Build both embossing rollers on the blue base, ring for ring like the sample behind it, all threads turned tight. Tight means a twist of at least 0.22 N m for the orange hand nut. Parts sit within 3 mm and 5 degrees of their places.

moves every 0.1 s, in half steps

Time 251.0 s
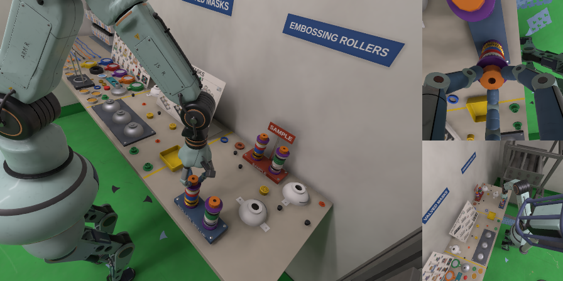C540 R499627356500600500400500501028t500477646i519511646m482511647e438503367

Rt500512495i484493492m514489492
Rt500510496i487494494m512491494
hold
hold
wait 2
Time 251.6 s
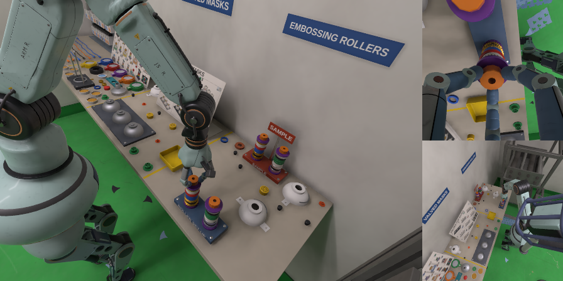C540 R499627356500600500400500501028t500477646i518511646m481511647e438503367

R500498500500488500500t500505498i494497497m507495497
R500498500500472500500t500501500i499500500m501500500
R500498500500440500500t500498500i502501500m498501500
R500498500500410500500t500496500i504501500m497503500
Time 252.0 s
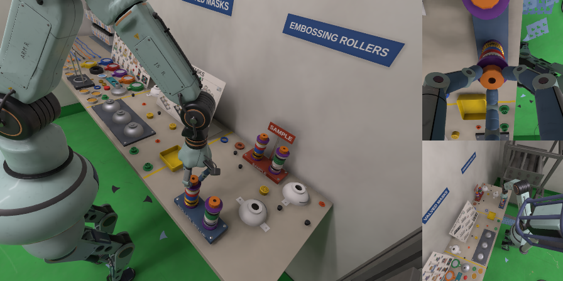C540 R499627356500600500403500477031t500476647i519513647m480511647e438503367

R500500500498398499500t500493500i506502500m494504500
R500500500497394501500i506502500m495504500
R500500500499392502500t500498500i504502500
R500500500500392500500
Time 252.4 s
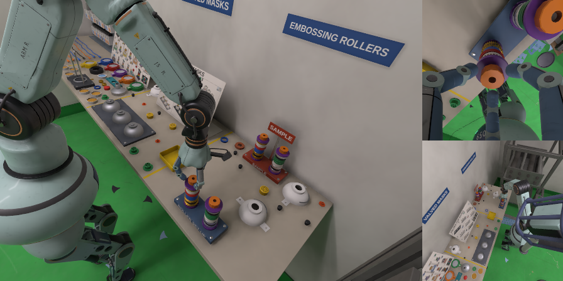C540 R499627356500600499440500420043t500470647i525514647m475515647e438503367

R498500499500394500500
R498500499499394502500
R500500500499392502500m500499499
R502500501500392500500
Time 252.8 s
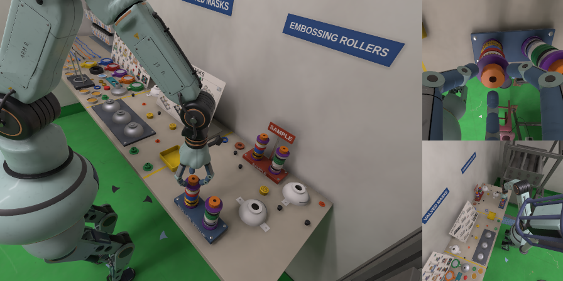C540 R499627355500600500516500401044t500470647i526515647m474515647e438503367

R500500500500392500500
R500500500498392499500
R500500500497394501500
R500500500499392502500
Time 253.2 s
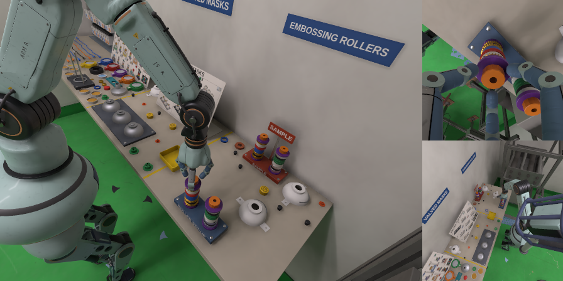C540 R499627356500600499588500453043t500470647i526515647m474514646e437503367

R500500500499392502500
R500500500500392500500
R500500500500392500500
R500500500499394502500
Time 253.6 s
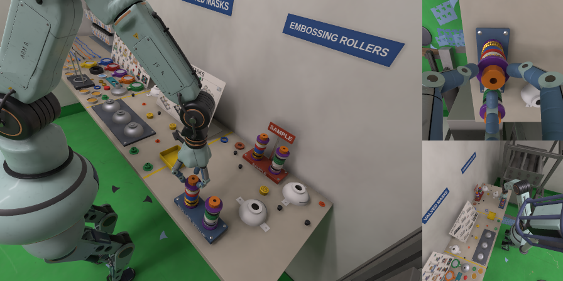C540 R499627356500600500597500523043t500470647i526515647m474514646e438503367

R500500500497394501500
R500500500498394499500
R500500500500392500500
R500500500499394502500
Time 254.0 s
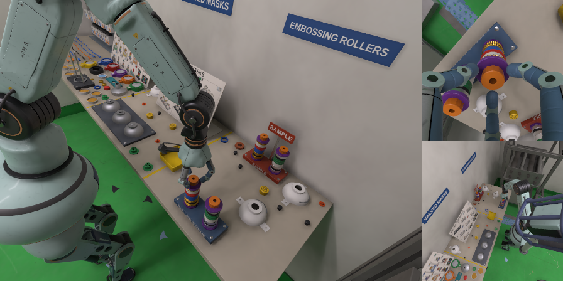C540 R499627356500600500542500591043t500470647i526515647m474514646e437503367

R500500500499392502500
R500500500499392502500
R500500500498394499500
R500500500498392499500
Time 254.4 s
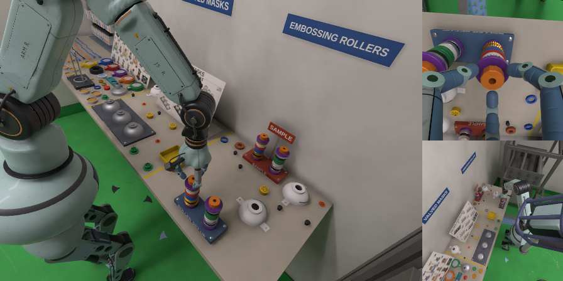C540 R499627356500600500463500593043t500470647i526515647m474514646e438503367

R500500500499392502500
R500500500499396502500
R500500500500426500500
R501500498500454500500
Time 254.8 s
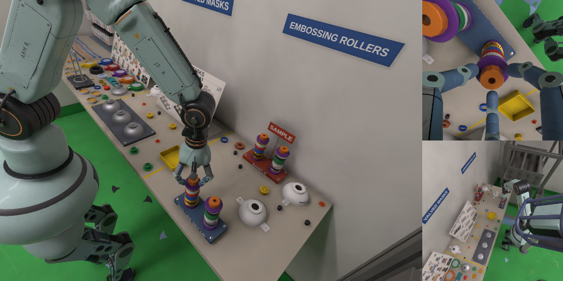C540 R499627356500600500411500546043t500470647i526515647m474514646e438503367

R501498498500480500500
R500500500500494500500
hold
R500500500
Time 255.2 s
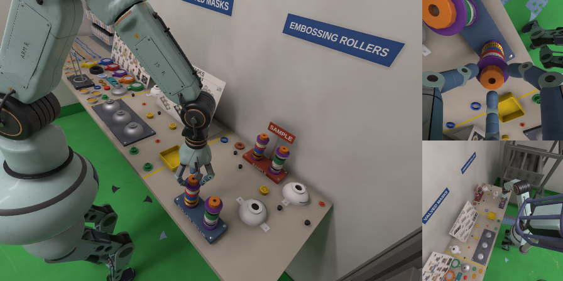C540 R499627355500600500407500538043t500470647i526515647m474514646e438503367

Rt500505500i496497500m504498500
R500500500500506500500
R500500500500516500500t500505500i496497500
R500500500500536500500t500505500i495498500m504498500
